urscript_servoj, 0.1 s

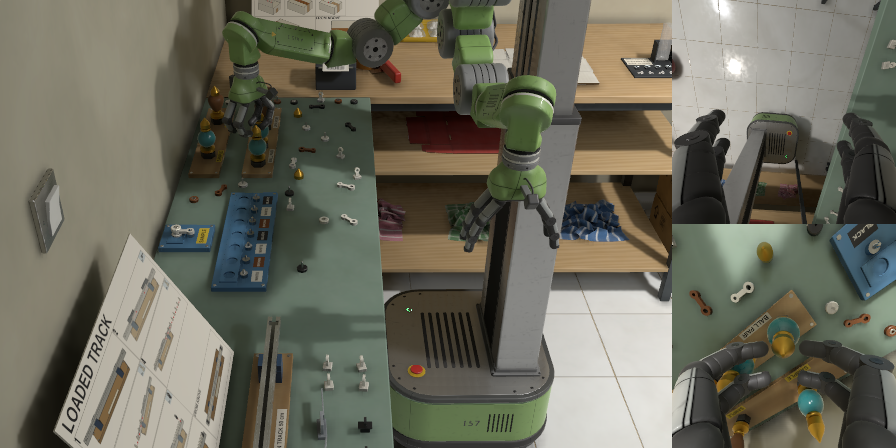R joints -17 24 15 69 128 138 92, 563 -52 98, 0 0 -100, 61 80 0, 29, tips 18 -23 131, 18 23 130, -18 22 130, -18 -22 130. L joints 94 -31 92 56 111 158 -159, 54 566 209, 0 0 -100, 100 7 0, 126, tips 18 74 147, 18 -74 147, -18 -74 147, -18 74 147. Torso joints 747. Base. Camera 348 1728 1016, 0 -83 -56, -100 0 -1
servoj([-0.2903, 0.4148, 0.2662, 1.2018, 2.2281, 2.4078, 1.5970]) # right
rq_move(195) # right
set_thumb([0.018, -0.023, 0.131]) # right
set_index([0.018, 0.023, 0.130]) # right
set_middle([-0.018, 0.022, 0.130]) # right
set_ring([-0.018, -0.022, 0.130]) # right
servoj([1.6477, -0.5359, 1.5994, 0.9690, 1.9457, 2.7576, -2.7794]) # left
rq_move(0) # left
set_thumb([0.018, 0.074, 0.147]) # left
set_index([0.018, -0.074, 0.147]) # left
set_middle([-0.018, -0.074, 0.147]) # left
set_ring([-0.018, 0.074, 0.147]) # left
set_torso([0.747])
set_base([0.000, 0.000, 0.0000])

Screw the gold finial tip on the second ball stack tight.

servoj([-0.3013, 0.4130, 0.3111, 1.1415, 2.2625, 2.3700, 1.0962]) # right
rq_move(196) # right
set_index([0.018, 0.023, 0.131]) # right
set_middle([-0.018, 0.021, 0.131]) # right
set_base([0.000, 0.000, -0.0002])
